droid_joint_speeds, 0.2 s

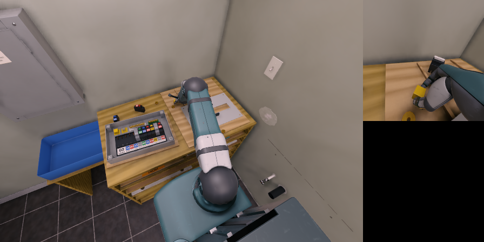R joints 15 72 74 -10 40, 761 -154 29, 33 31 -89, 70 -72 0, 13, tips 16 26 125, 15 64 126, 7 44 65. Torso joints 748. Base. Head -24 54. Camera 7 143 870, 54 -24 -81, -41 -91 0

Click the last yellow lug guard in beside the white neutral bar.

[0.00, -0.01, 0.05, -0.12, -0.03, 0.81, -0.001, -0.019, 0.001, 0.004, 0.020, 0.002, 0.000, 0.000, 0.000, 0.000, 0.000, 0.000, 0.00, 0.00, 0.00]
